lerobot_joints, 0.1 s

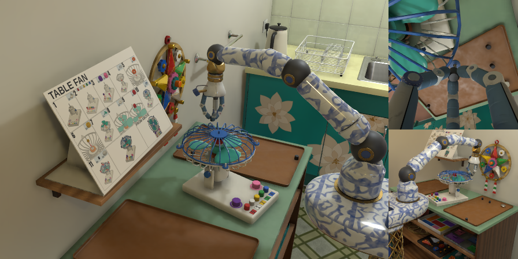R joints 4 48 -15 50 16 85 43, 643 -82 248, -2 10 -100, 51 -86 -9, 13, tips 0 -14 146, 13 8 146, -12 6 146. Torso joints 543. Base. Camera 95 1341 1007, 35 -81 -47, -91 -41 2
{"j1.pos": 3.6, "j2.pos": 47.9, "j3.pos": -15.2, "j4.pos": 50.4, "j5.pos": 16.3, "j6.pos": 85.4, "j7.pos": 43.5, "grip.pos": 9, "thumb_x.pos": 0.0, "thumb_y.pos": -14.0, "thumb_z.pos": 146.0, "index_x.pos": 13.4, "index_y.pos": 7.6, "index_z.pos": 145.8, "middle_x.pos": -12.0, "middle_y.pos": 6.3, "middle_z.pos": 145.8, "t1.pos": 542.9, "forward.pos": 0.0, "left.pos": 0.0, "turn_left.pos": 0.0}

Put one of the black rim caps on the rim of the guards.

{"j1.pos": 3.7, "j2.pos": 47.8, "j3.pos": -15.1, "j4.pos": 50.9, "j5.pos": 16.5, "j6.pos": 84.8, "j7.pos": 43.3, "grip.pos": 0, "thumb_x.pos": 0.0, "thumb_y.pos": -4.3, "thumb_z.pos": 141.4, "index_x.pos": 1.1, "index_y.pos": 0.2, "index_z.pos": 139.3, "middle_x.pos": 0.6, "middle_y.pos": -0.4, "middle_z.pos": 139.4, "t1.pos": 542.9, "forward.pos": 0.1, "left.pos": 0.1, "turn_left.pos": 0.0}
